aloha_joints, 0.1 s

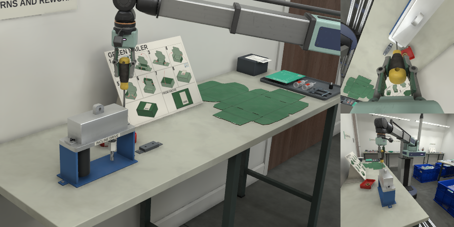R joints 48 97 198 198 0 -98 94, 614 -634 1077, 0 0 -100, 61 -79 0, 31. Torso joints 704. Camera 1678 520 1581, -69 -62 -38, -68 73 5
[0.844, 1.701, 0.198, 0.198, 0.000, -1.702, 1.636, 0.32, 0.704]

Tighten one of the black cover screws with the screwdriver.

[0.841, 1.700, 0.199, 0.199, 0.000, -1.701, 0.958, 0.29, 0.704]
